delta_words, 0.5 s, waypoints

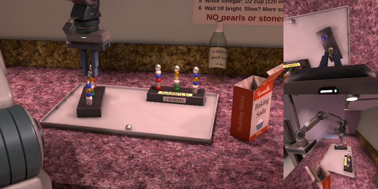R -151 386 1091, 0 100 0, -95 0 31, 17. Base. Camera 494, 0 39 92, 100 1 0

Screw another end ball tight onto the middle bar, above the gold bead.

R down 2 cw 3 close 8 B500500500
